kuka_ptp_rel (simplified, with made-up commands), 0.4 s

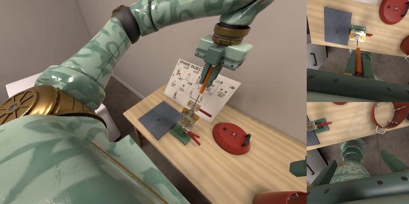R joints 145 42 -105 129 161 -101 111, 305 -150 430, 0 0 -100, 0 -100 0, 110. L joints 111 33 -80 102 156 -133 -61, 433 128 415, -1 0 -100, -6 -100 0, 13. Torso joints 348. Base. Camera 117 55 622, 47 47 -75, 71 -70 0

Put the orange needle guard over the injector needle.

L: PTP_REL {A1 -0.90, A2 0.21, A3 0.31, A4 -0.13, A5 -1.13, A6 0.20, A7 -0.66}
L: GRIP(9.5)
